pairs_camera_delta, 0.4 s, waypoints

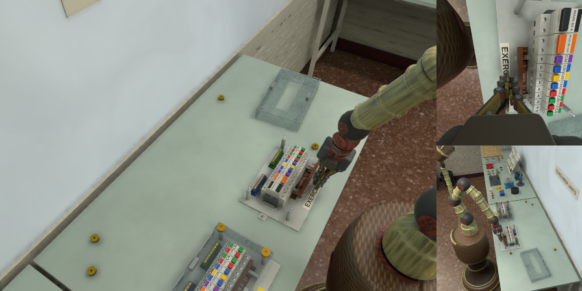R 323 115 1150, -12 60 79, -84 -49 24, 0. Base. Camera 975, 0 -67 -74

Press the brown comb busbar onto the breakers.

position x=-4 y=-2 z=+2 | base forward=+0 left=+0 turn_left=+0.0
